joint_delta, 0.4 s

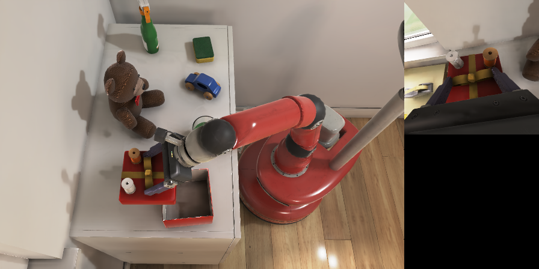R joints 4 12 -10 56 165 -66 26, 615 -180 1002, 62 -43 -66, -60 -79 -5, 90. Torso joints 190. Camera 718 105 1770, -32 -31 -89, -71 70 1

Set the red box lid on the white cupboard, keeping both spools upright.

R701623708340464474453491
